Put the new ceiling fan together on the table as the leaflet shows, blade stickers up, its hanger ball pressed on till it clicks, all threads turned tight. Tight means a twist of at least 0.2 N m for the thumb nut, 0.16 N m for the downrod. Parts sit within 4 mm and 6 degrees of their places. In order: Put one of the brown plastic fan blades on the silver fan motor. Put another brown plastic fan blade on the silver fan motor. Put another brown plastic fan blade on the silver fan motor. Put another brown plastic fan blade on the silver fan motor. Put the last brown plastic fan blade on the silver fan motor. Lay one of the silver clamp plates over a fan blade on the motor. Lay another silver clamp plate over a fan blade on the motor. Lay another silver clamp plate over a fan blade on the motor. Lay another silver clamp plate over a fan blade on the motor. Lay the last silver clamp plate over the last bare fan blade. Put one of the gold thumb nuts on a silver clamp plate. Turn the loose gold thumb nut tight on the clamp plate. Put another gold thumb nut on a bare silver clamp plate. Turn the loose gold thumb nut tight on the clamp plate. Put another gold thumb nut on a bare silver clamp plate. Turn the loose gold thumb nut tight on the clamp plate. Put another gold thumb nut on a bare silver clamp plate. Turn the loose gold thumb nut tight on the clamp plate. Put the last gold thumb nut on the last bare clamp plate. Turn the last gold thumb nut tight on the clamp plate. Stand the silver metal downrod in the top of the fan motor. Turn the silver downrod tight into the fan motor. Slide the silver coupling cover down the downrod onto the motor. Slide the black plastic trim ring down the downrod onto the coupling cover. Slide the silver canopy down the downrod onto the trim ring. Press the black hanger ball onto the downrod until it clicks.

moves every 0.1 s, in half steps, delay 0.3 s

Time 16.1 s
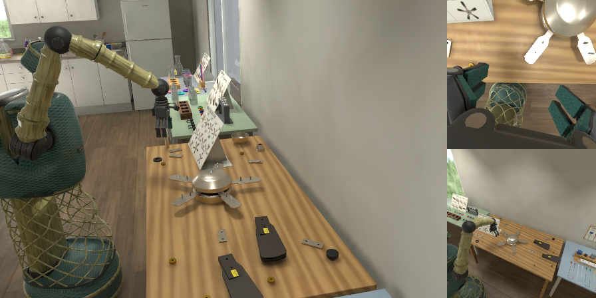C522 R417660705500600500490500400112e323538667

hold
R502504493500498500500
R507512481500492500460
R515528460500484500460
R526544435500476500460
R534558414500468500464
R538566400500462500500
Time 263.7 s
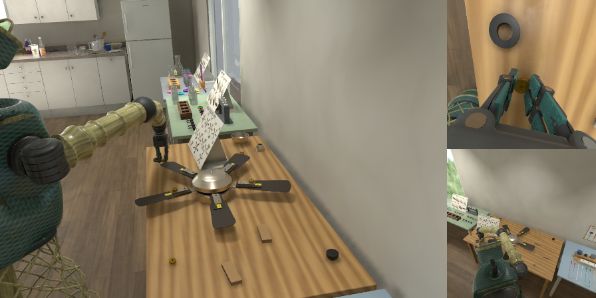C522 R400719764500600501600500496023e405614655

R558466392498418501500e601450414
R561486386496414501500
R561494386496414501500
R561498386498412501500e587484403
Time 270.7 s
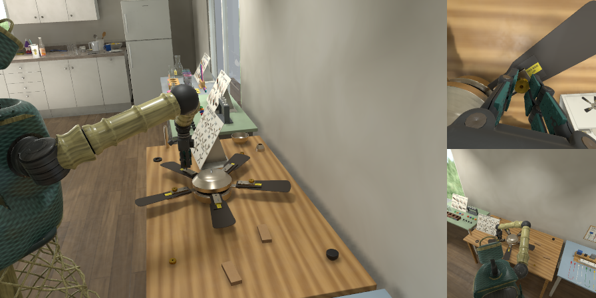C522 R441704706500600500510500600023e457590601

R500510500
R499508503502500499500
R498508501
R500510500
R500510500
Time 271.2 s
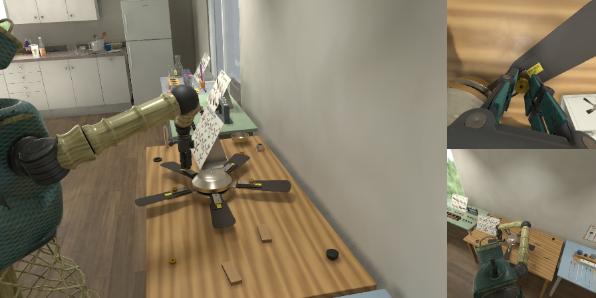C522 R441705706500600500510500600023e457591602

R500508500
R500500500
hold
hold
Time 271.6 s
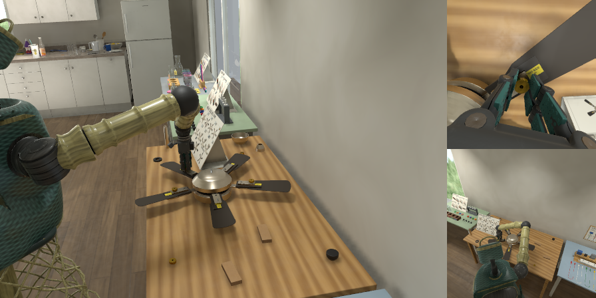C522 R440707706500600500510500600023e457591602

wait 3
R498500501500548500500e461440535
R498500501498594501500e424396564
R498500501497612499500
R498502501497614497500
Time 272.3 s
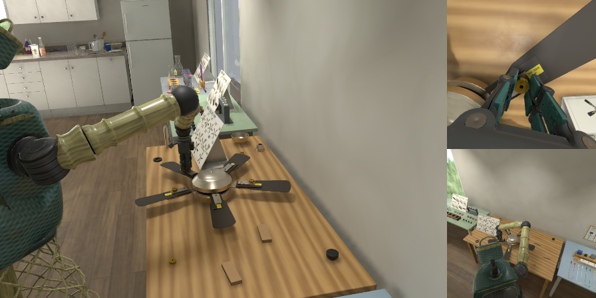C522 R440707706500600500510500600023e457591602

R500502500499614498500
R500502500500614500500
R500502500500612500500e457468530
R500502500500614500500
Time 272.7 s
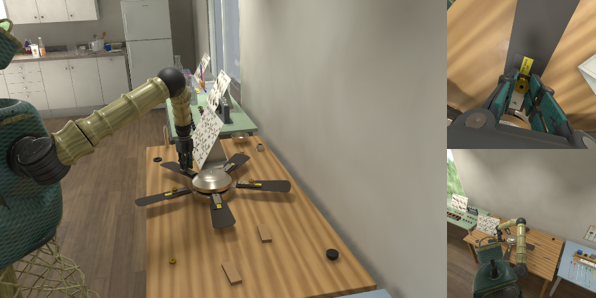C522 R440707706500600500576500565023e444575612

R500502500500612500500
R498502501500612500500e448474535
R498502501500612500500
R498502501500614500500
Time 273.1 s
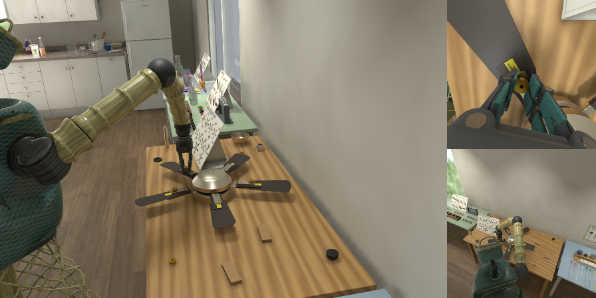C522 R441707706500600500599500485023e434567619

R498502501500614500500
R498502501500614500500e444486535
R498502501500612500500
R498502501500610500500
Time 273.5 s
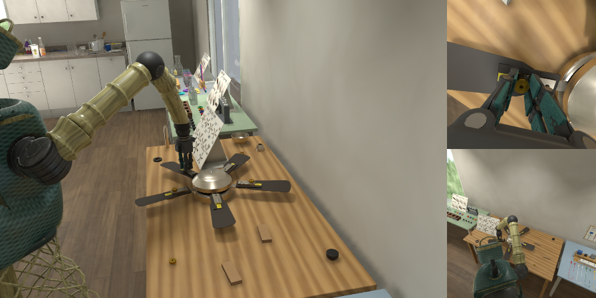C522 R441707706500600500555500416023e422561627

R498502501500604500500
R498502501500594500500e459498523
R498502501500592500500
R498502501500598500500e454502527
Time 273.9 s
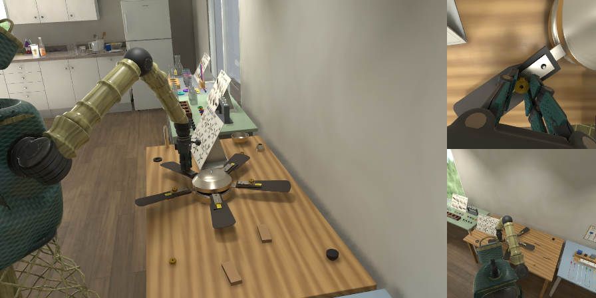C522 R441707706500600500473500404023e409559635

R498502501500608500500
R498502501500612500500
R498502501499598498500
R498502501499556498500
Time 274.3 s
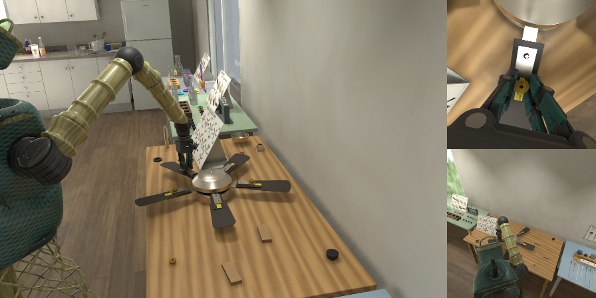C522 R441707706500600500416500446023e399558640

hold
hold
R498502501500500500511
R498502501500492500500
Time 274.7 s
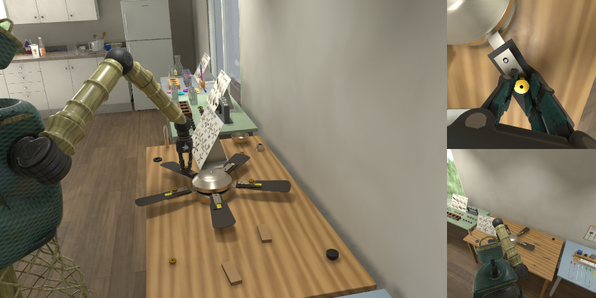C522 R441707706500600500400500510023e388560646

R498502501500452500500e531494484
R499498498499410498500
R501498497500390500500
R500500500500386500500e568494462
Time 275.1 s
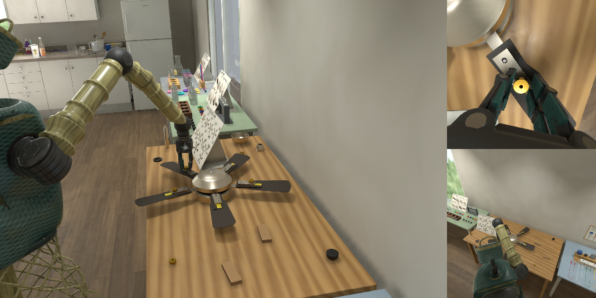C522 R440708706500600500400500509035e388560646

R501500502500388500500
R500500500500390500500
R500498500500388500500
R498498501500388500500
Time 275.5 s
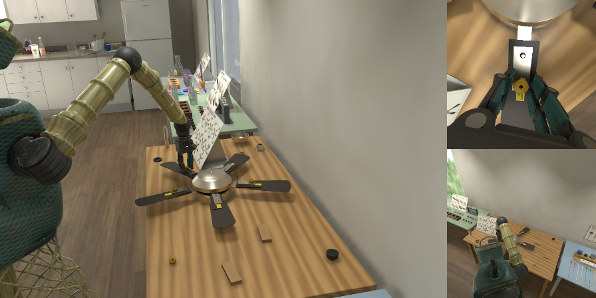C522 R440708706501600500421500438034e400558640

R500500500500390500500e565512461
R500500500498388501500
R500500500498390501500
R500500500500390500500e561524462
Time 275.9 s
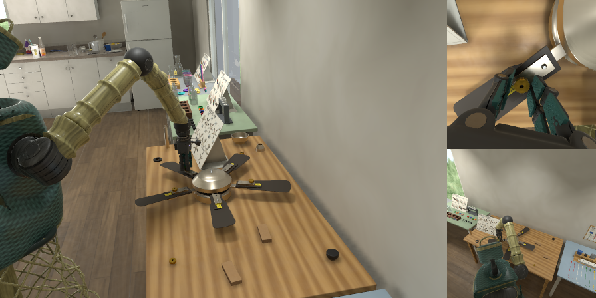C522 R440708706501600500494500400034e413559632

R499500498500390500500
R500500500500388500500
R500500500500388500500
R498500501500388500500e552534465
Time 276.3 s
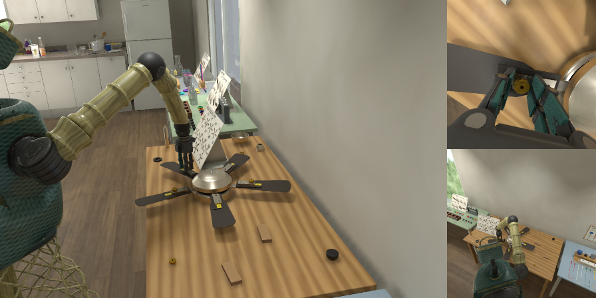C522 R440708706501600500570499429034e426563624

R498498501500388500500
R499500498498390501500
R500500500498390501500e540538473
R500500500500388500500
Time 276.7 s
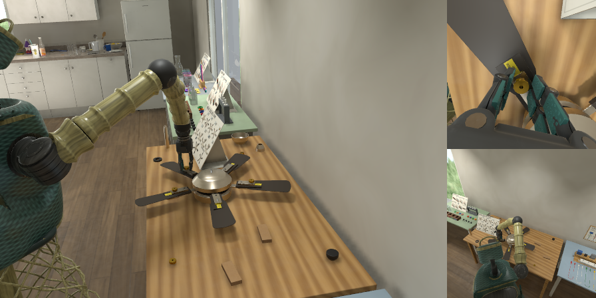C522 R440708706500600500600499505034e437569617

R500502500500390500500
R498500501500394500500e530534476
R498500501500394500500
R500500500500396500480
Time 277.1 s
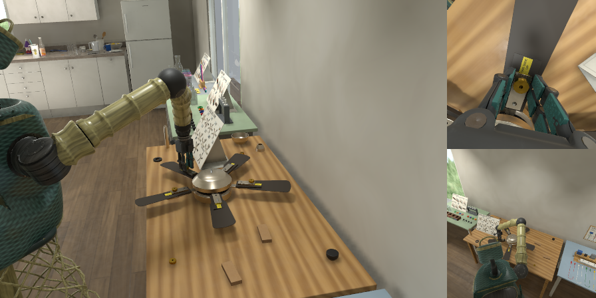C522 R441708706500600499563500578034e446577611

R499500498500430500500
R498500501500472500500
R500498500500494500500
R498498501500502500500
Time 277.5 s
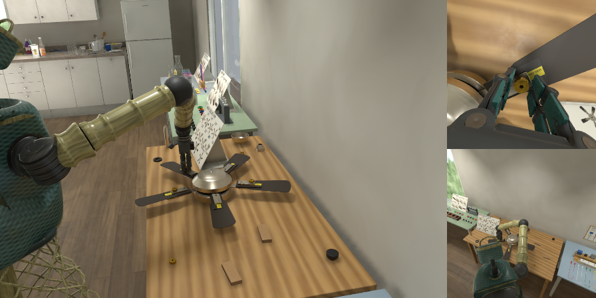C522 R441708706500600500488500599031e451584607

R498498501500538500500e478472517
R498498501500580500500
R498498501500604500500
R498498501500608500500
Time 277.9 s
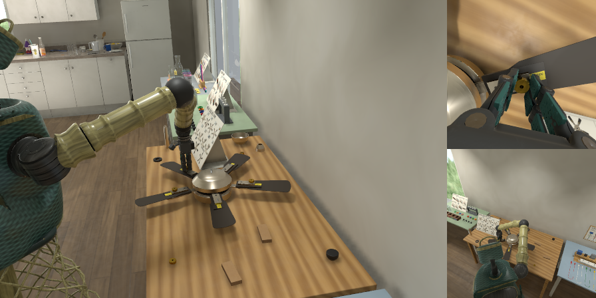C522 R441708706500600500476500597023e452584606

R498498501500612500500
R498498501500612500500e460464527
R498498501500614500500
R498498501502614499500
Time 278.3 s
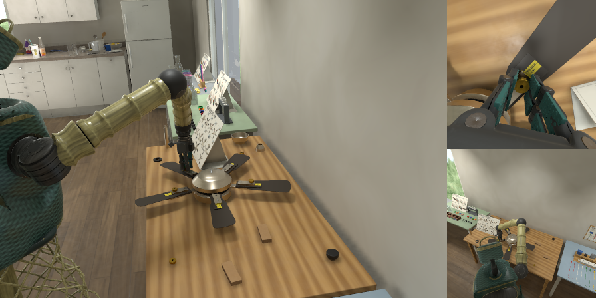C522 R441708706500600500544500590023e445576612

R499498503500614500500e452468534
R499498503500614500500
R499498503500614500500e446472536
R499500503500616500500
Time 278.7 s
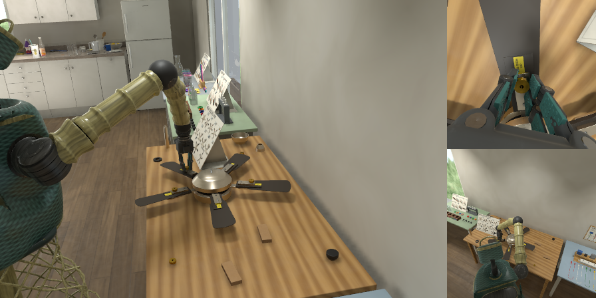C522 R441708706500600500596500527023e435568618

R499500503500616500500e442478535
R499500503500614500500
R501500502500612500500
R501500502500612500500e440488536
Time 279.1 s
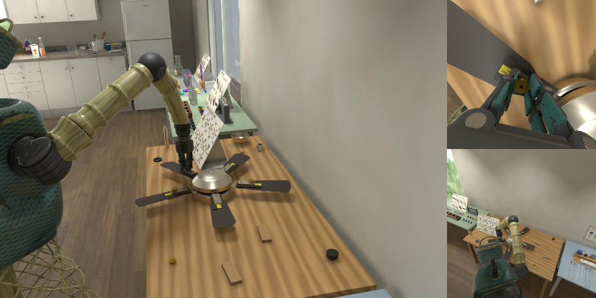C522 R440708706500600500583500444023e424562626

R501500502500608500500
R501500502500596500500e450496528
R500500500500592500500e460498521
R500500500500598500500
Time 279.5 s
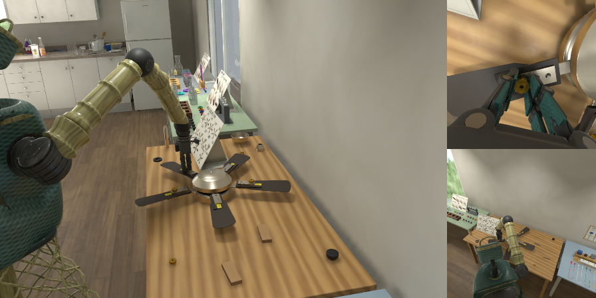C522 R440708706500600500512500401023e411559634

R500500500500608500500e444502530
R498500501499614498500
R498500501499612498500
R497500499500612500500e441510531
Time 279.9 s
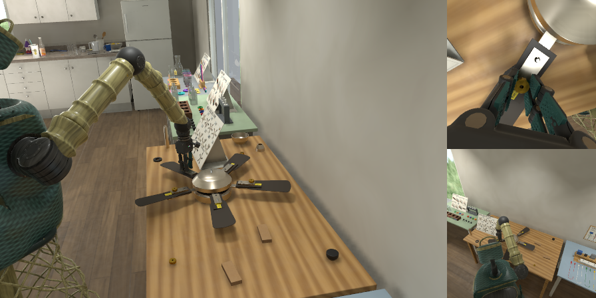C522 R441708706500600500442500418023e401559640

R499500498500614500500
R497500499499616498500
R497500499499606498500
R497500499500566500500
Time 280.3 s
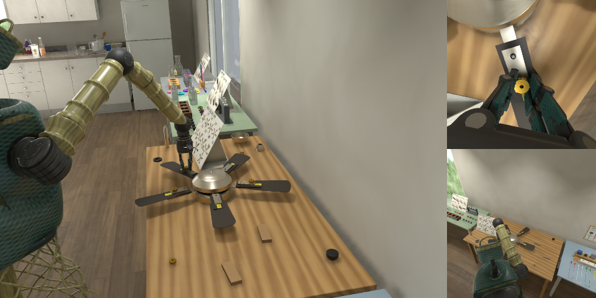C522 R441708706500600500401500489023e388560647

hold
hold
R497500499500500500500
hold
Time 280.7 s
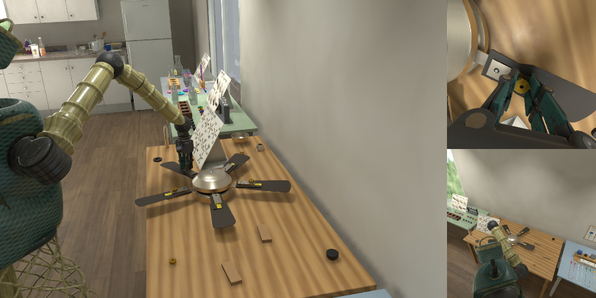C522 R441708706500600500418500558023e376564652

R497500499500498500511
hold
hold
hold
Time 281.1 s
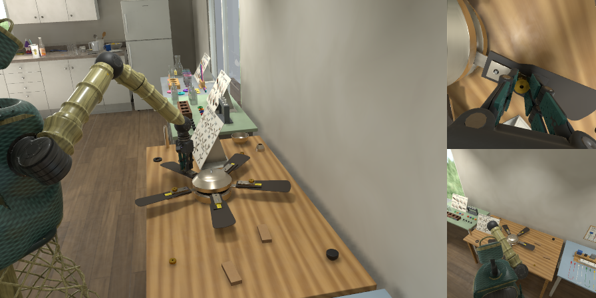C522 R441708706500600500419500559023e376564653

R500500500500492500500
R500500500500454500500
R500500500500410500500e551482476
R502498499500390500500
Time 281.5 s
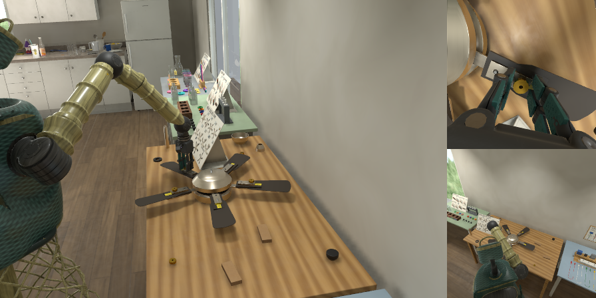C522 R441708706500600500419500558034e376564652

R500498500500388500500e563482468
R500498500500388500500
R500500500500388500500
R500500500500388500500e564492465
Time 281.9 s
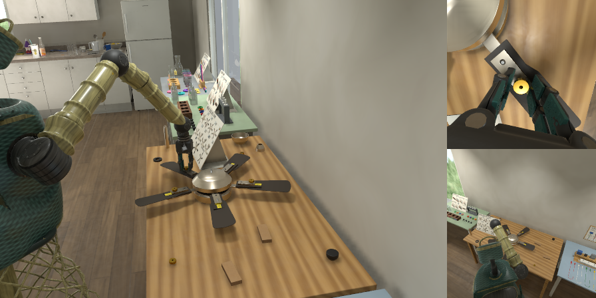C522 R441708706500600500400500507034e384561648

R500500500500386500500
R500498500500388500500
R500500500500388500500e564502463
R499500498500388500500
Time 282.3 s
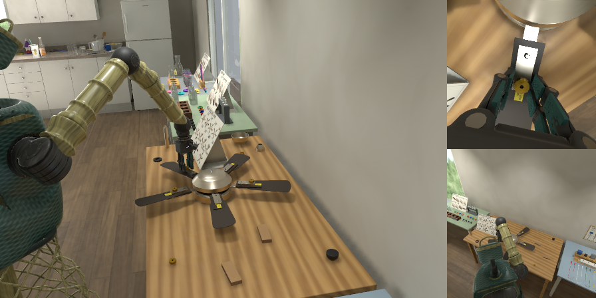C522 R441708706500600500429500429034e398559641

R499500498498388501500
R500498500500388500500e562514464
R499498503500388500500
R500500500500388500500e563522461
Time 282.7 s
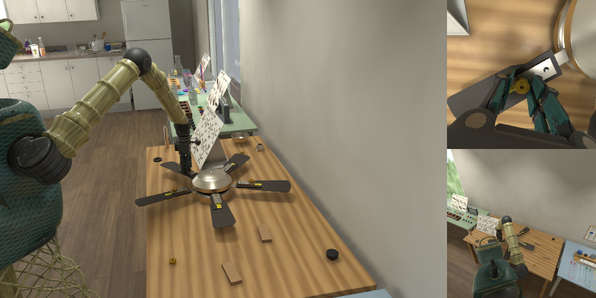C522 R441708706500600500507500400034e411559634

R500500500500388500500
R499500498500388500500
R500500500500388500500
R500500500500388500500e554534464
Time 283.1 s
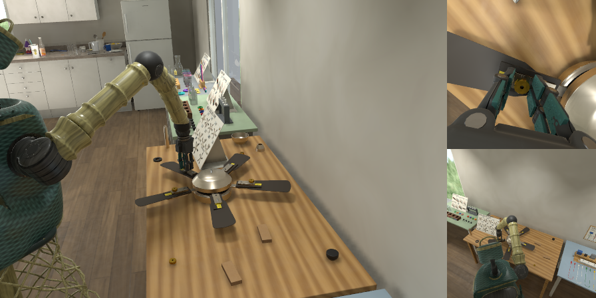C522 R441708706500600500579500439034e424562626

R500500500500388500500
R500500500500388500500
R497500499500386500500e543536470
R498500501500388500500
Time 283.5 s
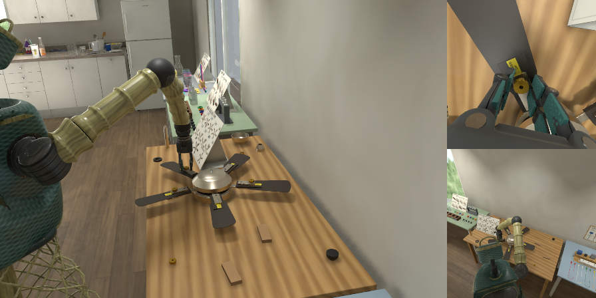C522 R441708706500600500598500519034e436569618

R500500500500388500500e538538473
R500500500500388500500
R500500500500396500479
R500500500500434500500e517520486
